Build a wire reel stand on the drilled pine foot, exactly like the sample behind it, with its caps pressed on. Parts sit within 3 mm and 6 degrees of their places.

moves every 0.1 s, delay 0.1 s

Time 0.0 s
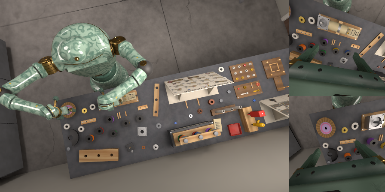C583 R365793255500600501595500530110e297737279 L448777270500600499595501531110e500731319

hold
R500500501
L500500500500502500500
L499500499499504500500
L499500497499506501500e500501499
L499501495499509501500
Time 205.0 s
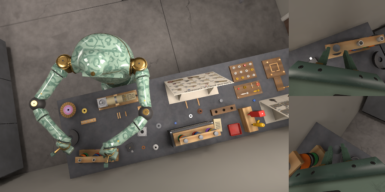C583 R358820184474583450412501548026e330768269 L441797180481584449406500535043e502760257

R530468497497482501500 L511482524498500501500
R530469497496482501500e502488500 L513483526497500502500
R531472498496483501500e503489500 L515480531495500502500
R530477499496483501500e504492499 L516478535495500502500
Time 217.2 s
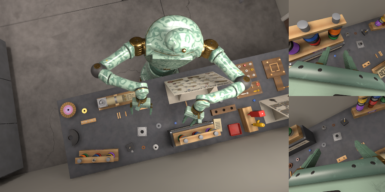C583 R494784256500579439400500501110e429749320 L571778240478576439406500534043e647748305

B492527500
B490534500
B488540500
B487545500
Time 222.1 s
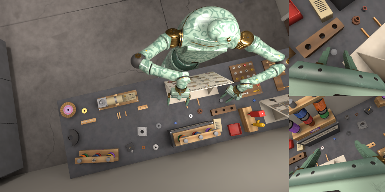C583 R553781272500578437400500501110e489748336 L656831287467584458422500562043e735775348

L500530495
L500524498
L500515501
L500508501
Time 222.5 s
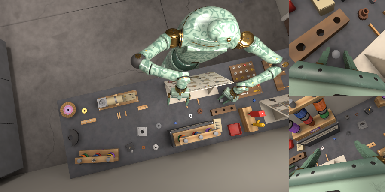C583 R553782272500578437400500501110e489748336 L656843285467585459422499562043e733780345

hold
hold
hold
L500499500500500500460
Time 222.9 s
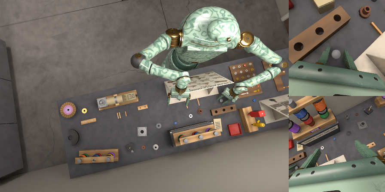C583 R553782272500578437400500501110e489748336 L656844285467585459422500562043e733781345

L500500500500500500460
L500500500500500500474
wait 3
L500491501
L501481501499500499500
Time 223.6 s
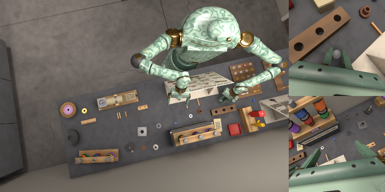C583 R553782272500578437400500501110e489748336 L656844285467585459422499562026e733781345

L500473500
L500467499500499500500e503483501
L500457497500496500500
L500449493499493500500
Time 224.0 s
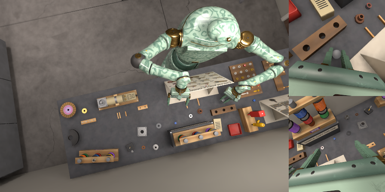C583 R553782272500578437400500501110e489748336 L656833285468585458421500562026e734776346

L500448488498488501500
L500451484497484501500
L500456482496482500500
L500460481496482500500
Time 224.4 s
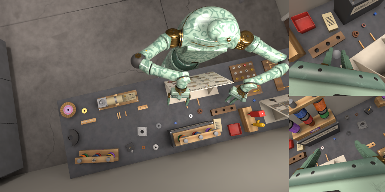C583 R553781272499578437400500501110e489748336 L656811280474583450412501547026e732768343

L501462481496481501500
L501463482496481501500
L501463482496481501500
L501464483496481501500e481473488
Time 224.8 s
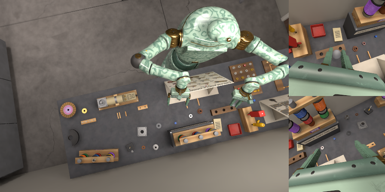C583 R553782272499578437400500501110e489748336 L657794272489580441402501520026e727759336

L501469486497484500500
L501476489498488500500
L501486494498493500500
hold
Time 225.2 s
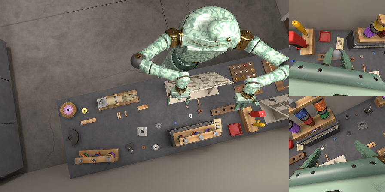C583 R553781272499578437400500501110e489748336 L657781265503577436400500496026e720749332

hold
hold
hold
hold
B501497498
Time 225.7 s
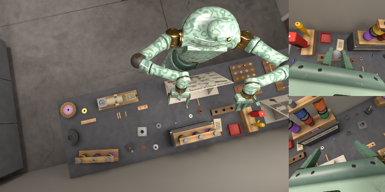C583 R553782272500578437400500501110e489748336 L657780265504576436400500494026e719748331

B504488494
B508475488
B512463482
B516454477
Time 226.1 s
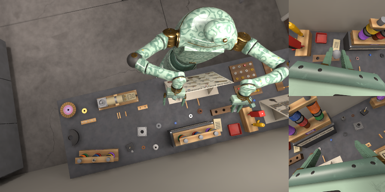C583 R543781271497578437400500504110e482748337 L647780261502576435400500497026e712748328

B518447473
B518443472
B518443472
B518446473
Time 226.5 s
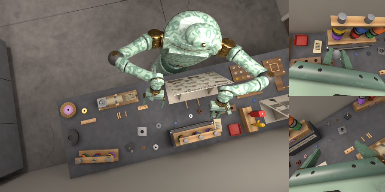C583 R508782269493578438401500512110e454748340 L610780251497576436400500505026e683748313

B516453476
B512463482
B508475488
B504488494
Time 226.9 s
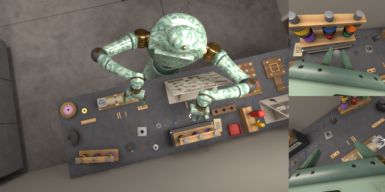C583 R480782270489578438402501518110e429748345 L581780245493577436401501512026e655748301

B503494497
B505491495
B509484491
B513476487
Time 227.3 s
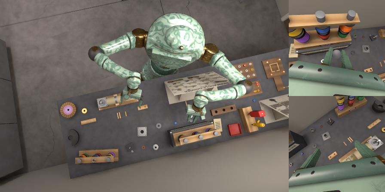C583 R474781271487578438402500520110e423748346 L575780244491576436401500513026e649748299

B516470485
B519466482
B521462480
B522459479
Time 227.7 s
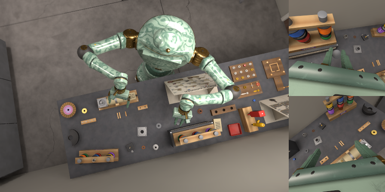C583 R453781270484578439403500525110e407748348 L552780238488576436402500518026e630748290

B523458478
B522459478
B521461480
B519465482
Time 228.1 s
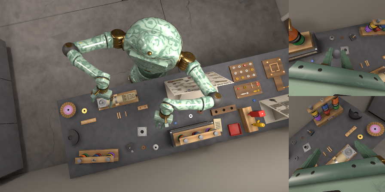C583 R425782271481578440405500531110e385748351 L522780233485576437403501525026e604748279

B516470484
B513476487
B509483491
B505491496
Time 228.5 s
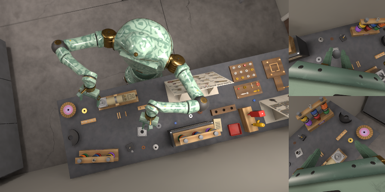C583 R406782273478578441406500535110e368748355 L501780230482576438404501529026e584748273

B503497498
B503496497
B506492495
B510487493
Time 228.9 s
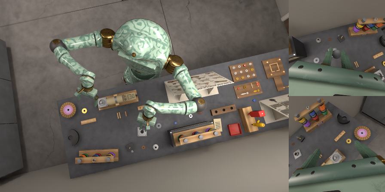C583 R403781273477578441407500536110e365748356 L498780230481576438405500530026e579748271

B514483490
L499500500 B516480488
B518477486
B521474485
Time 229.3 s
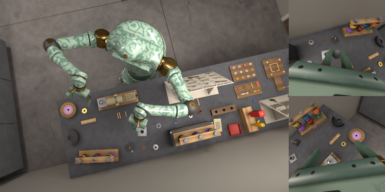C583 R389782273475578442408500539110e355748357 L483780227479576439406500533026e567748266

B523472483
B523471482
B523470482
B524470483
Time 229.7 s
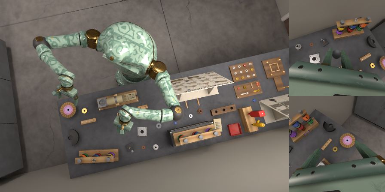C583 R368782275473578444410500544110e340748360 L459780223476576440407501538026e546748258

B523471483
B521473484
B520475485
B518478487
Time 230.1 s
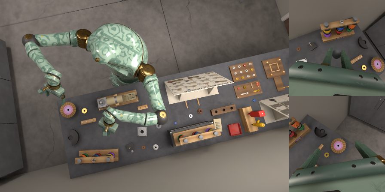C583 R348782277470578445412500548110e323748364 L436780221473576441409501542026e524748252

B514482489
B511486491
B508490494
B505494497
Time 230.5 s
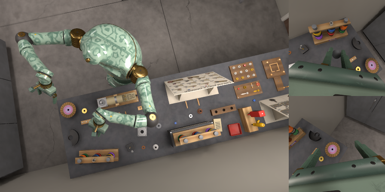C583 R336782279468578446414500551110e313748367 L422780221471576442411501545026e510748248

hold
hold
hold
hold
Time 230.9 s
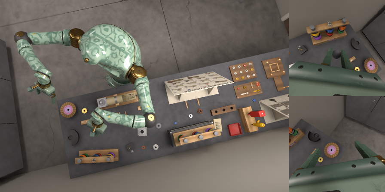C583 R335781279468578446414500551110e311748367 L421780220471576442411500546026e507748247

hold
R498501516506500497500 L499504490
R497501529510501494500 L499510479
R497500522507501495500 L497514470
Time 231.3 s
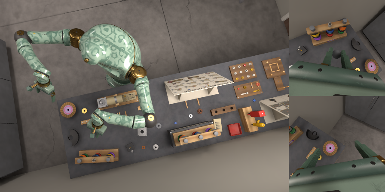C583 R334782284470582451414500552110e311748369 L420781217471577443411500546026e507749247

R499500508503500498500 L496517463500501501500
L497519459
L497518459
L497518460
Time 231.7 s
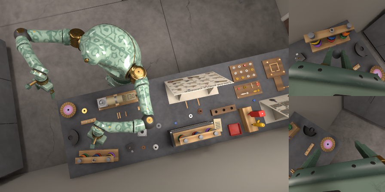C583 R333782287473585454414500552110e310747373 L419789201471577443411500546026e506756245

L496517461
L497515466
L498512474
L499507484
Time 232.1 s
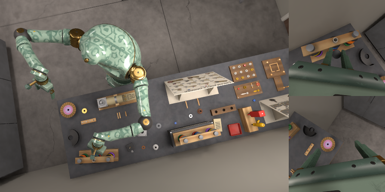C583 R333782287472585454414500552110e310747373 L418797185471577443411500546026e501762243

L500503492
L500501497
hold
L500499500
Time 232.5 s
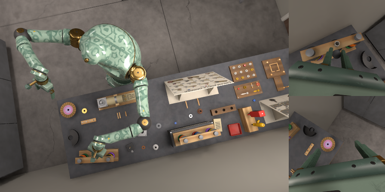C583 R333782287472585454414500552110e310747372 L418799181471577443411500546026e500764242

L500499500
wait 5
R499500501
hold
hold
R501499500
L500500499
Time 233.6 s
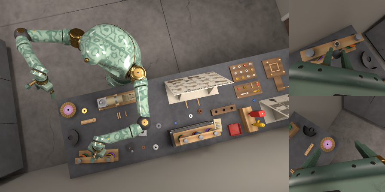C583 R333782287473585454414500552110e310748373 L418799181471577443411500546026e500764242

L496501492498501502500e498499500
L491503485496501503500
L490504482495500503500
L491505483495500503500
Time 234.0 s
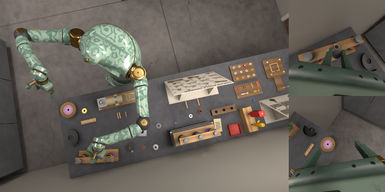C583 R333782287472585454415500552110e310747373 L416799178469575441412500547026e498764242

L494505489
L498504496
L499502499
L499502498
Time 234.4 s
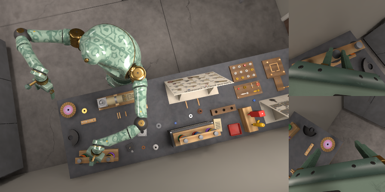C583 R333782287472585454414500552110e310747373 L414802172467571438412500547026e495767241

L499502499503500498500
L499503500507500496500
L499503500509500495500
L500504500509500495500
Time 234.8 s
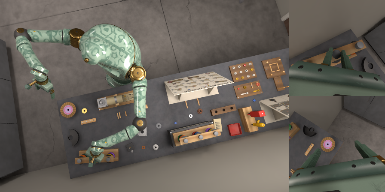C583 R333782287472585454414500552110e310747373 L413803172469575442412500547026e492766241

L501506500508500495500
L501508500507500496500
L500505500505500497500
L500502500
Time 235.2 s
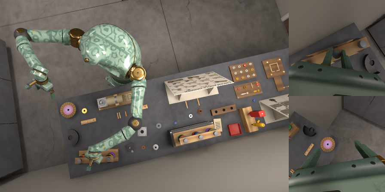C583 R333782287472585454414500552110e310747373 L414806172474584452412500547026e485766241

L500502500500500500500
hold
hold
L500505500
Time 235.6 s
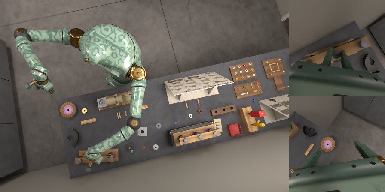C583 R333782287472585454414500552110e310747373 L413806172475585454412500547026e484766241

L500508500
L500510499
L499511498
L500511498
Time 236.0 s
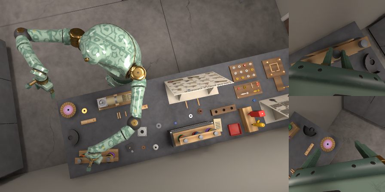C583 R333782288472585454414500552110e310747373 L414806172475585453412500547026e484766241

L501511499
L501511500
L500511501
L499511501
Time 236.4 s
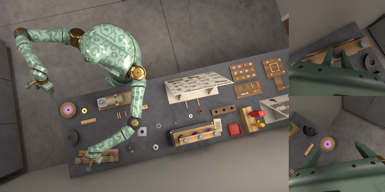C583 R333782288472585454414500552110e310747373 L414806172474584453412500547026e484766241

L498510501
L499504500
L500498500
L500496500
hold
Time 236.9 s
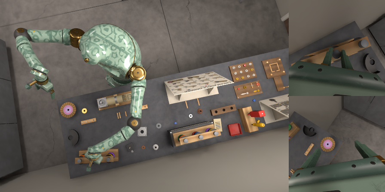C583 R333782287472585454414500552110e310747373 L414806172475585454412500547026e484766241

hold
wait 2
L500497500
L500499500499500500517
hold
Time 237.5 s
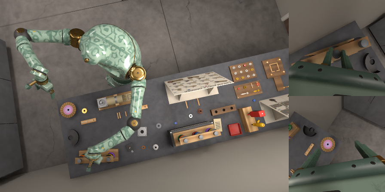C583 R333782287472585454414500552110e310747373 L414807172475585454412500547026e484766241

hold
hold
L501498501
L503492505
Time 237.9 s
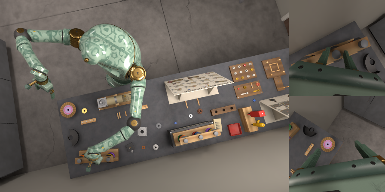C583 R333782287472585454414500552110e310747373 L413806172475585453412500547043e484766241

L506484511
L511473519
L515467525500500500540e524480502
L517477528501500500540
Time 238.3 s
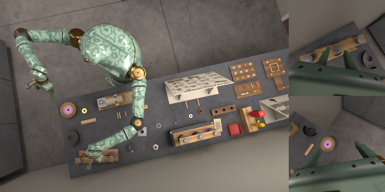C583 R333782287473585454414500552110e310747373 L417798178475585453412500547043e489763241

L518493529501501500540
L522501533501502500527
L526501540
L529499544501502499500
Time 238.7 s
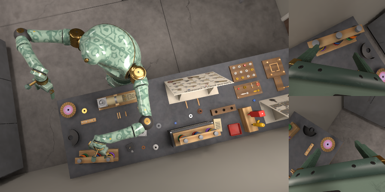C583 R333782287473585454414500552110e310747373 L425794191474585453413500548110e503759243

L529500545501502499500
L528501544501502500500
L528501543
L524501537501501499500
